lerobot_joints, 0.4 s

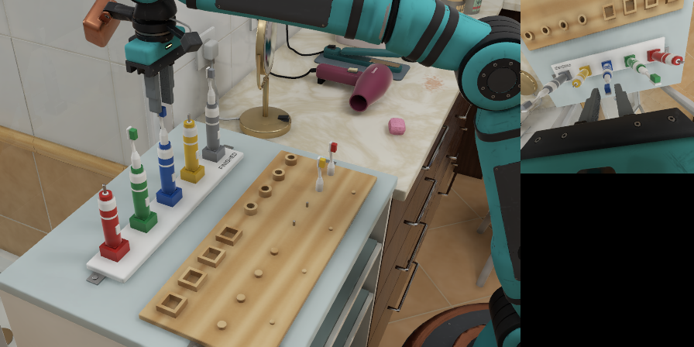R joints -31 14 68 0 97 19, 689 381 219, 0 0 -100, -21 98 1, 27. Camera -32 1012 735, 51 -64 -58, -78 -63 1
{"j1.pos": -31.2, "j2.pos": 14.4, "j3.pos": 68.3, "j4.pos": 0.3, "j5.pos": 97.0, "j6.pos": 19.0, "grip.pos": 24}

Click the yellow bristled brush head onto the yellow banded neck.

{"j1.pos": -29.8, "j2.pos": 8.3, "j3.pos": 75.2, "j4.pos": 0.3, "j5.pos": 96.3, "j6.pos": 17.6, "grip.pos": 24}
